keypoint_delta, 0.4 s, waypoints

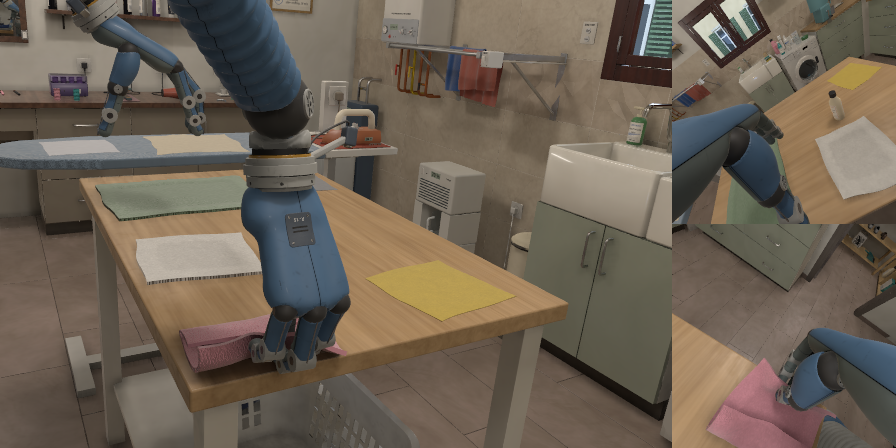R -37 405 731, -22 90 39, 44 44 -78, 5, tips 27 65 198, 37 95 200, 7 99 200, -22 83 194. L -365 220 1230, 0 100 0, -87 0 -48, 154, tips 26 17 196, 37 -167 198, 7 -168 200, -22 -169 194. Camera 448, 2 31 95, 100 -7 0

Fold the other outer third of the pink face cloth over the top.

R480481537526525451522511456t500514495i499492498m500495499r500508500 L500500502501500500501500500
